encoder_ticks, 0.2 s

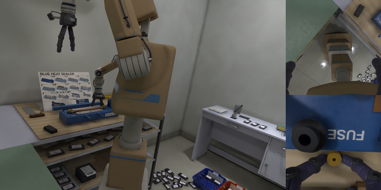R joints 63 62 -101 60 -53 6 46, 323 -569 25, 0 0 -100, 70 71 0, 22, tips 0 -18 147, 0 20 147. L joints 158 -8 -129 80 -50 74 -88, 341 59 524, 0 0 -100, 0 -100 0, 126, tips 0 75 146, 0 -74 147. Torso joints 654. Base. Camera -15 945 600, -1 -97 -25, -99 -3 15
2762,2753,900,2730,1446,2111,2569,22,0,-18,147,0,20,147,3851,1956,578,2960,1483,2896,1043,126,0,75,146,0,-74,147,654,0,0,2048

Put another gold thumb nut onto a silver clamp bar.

2771,2763,904,2747,1434,2105,2571,6,0,-14,145,0,15,145,3851,1956,577,2960,1483,2896,1042,126,0,75,146,0,-74,147,654,0,0,2048
